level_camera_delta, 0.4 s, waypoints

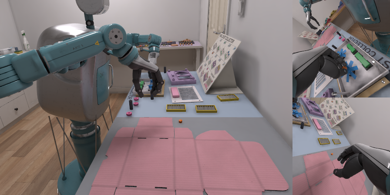R -11 252 642, 0 100 0, 92 0 40, 30, tips 15 24 124, 24 69 125, 6 69 125. L 13 354 1166, 0 100 0, 12 0 99, 6, tips 15 -34 124, 24 -55 126, 7 -55 125. Base. Camera 418, -2 39 92, 100 6 0

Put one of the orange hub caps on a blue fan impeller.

R500500500500500500499t499500500i500499500m500500500 L500507500499500501494t502494499i499505498m500501500 B500500500
